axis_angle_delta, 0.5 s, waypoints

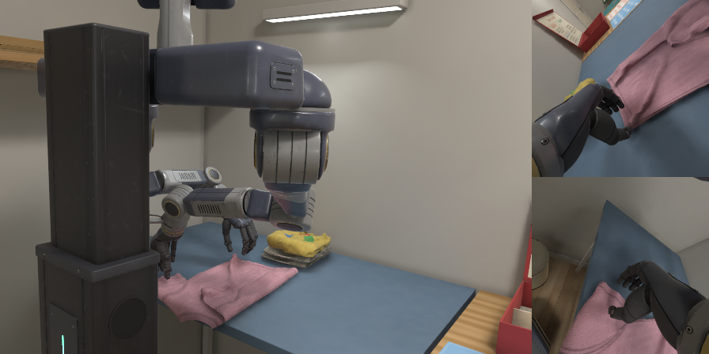R 272 328 34, 4 -5 -100, 32 95 -3, 48, tips 15 15 125, 21 78 125, 4 78 125, -13 78 122, -28 81 109. L 527 286 45, 5 -6 -100, -10 99 -7, 40, tips 15 -20 125, 21 -74 125, 4 -75 125, -12 -75 122, -28 -76 110. Base. Camera -482 -603 484, 78 61 -16, 62 -78 4

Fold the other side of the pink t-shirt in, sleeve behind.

right position: -0.8 -0.1 -2.1; rotation: 0.16 0.99 0.01 1.0; gripper: 4.8; thumb: 0.0 0.0 0.0; index: 0.0 0.0 0.0; middle: 0.0 0.0 0.0; ring: 0.0 0.0 0.0; little: 0.0 0.0 0.0
left position: -0.4 0.4 -3.2; rotation: 0.06 0.56 0.82 1.1; gripper: 4.0; thumb: 0.0 0.0 0.0; index: 0.0 0.0 0.0; middle: 0.0 0.0 0.0; ring: 0.0 0.0 0.0; little: 0.0 0.0 0.0
